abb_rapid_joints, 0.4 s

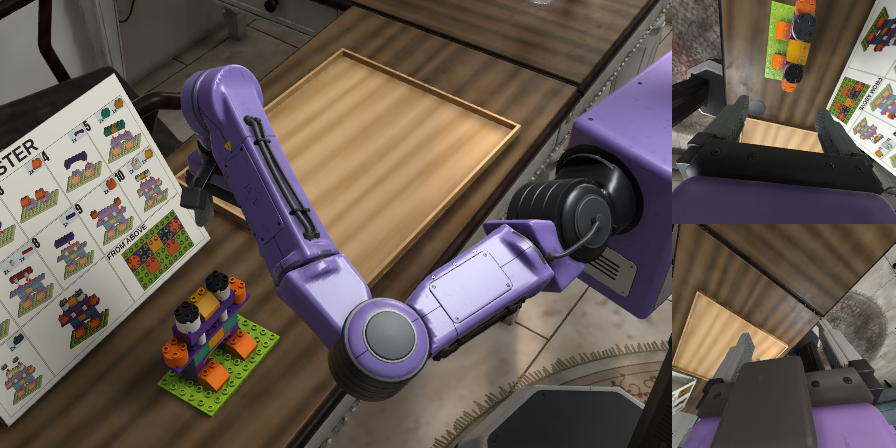R joints 135 30 46 60 91 118 -172, 594 -303 302, 0 0 -100, -52 -85 0, 94. L joints 143 94 59 107 -27 -147 -2, 393 488 206, 0 0 -100, 97 24 0, 94. Torso joints 641. Camera -311 977 1069, 51 -49 -71, -69 -73 0
T_ROB_R: MoveAbsJ [134.5,30.3,45.9,59.6,90.6,117.8,-171.8], vmax, fine, tool0;
T_ROB_R: g_MoveTo 94.0;
T_ROB_L: MoveAbsJ [143.4,93.6,58.9,106.7,-27.1,-146.8,-2.2], vmax, fine, tool0;
T_ROB_L: g_MoveTo 93.5;
Set_torso [640.9];

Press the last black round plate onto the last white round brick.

T_ROB_L: MoveAbsJ [143.3,89.0,59.8,112.8,-22.4,-144.7,6.7], vmax, fine, tool0;
T_ROB_L: g_MoveTo 94.0;
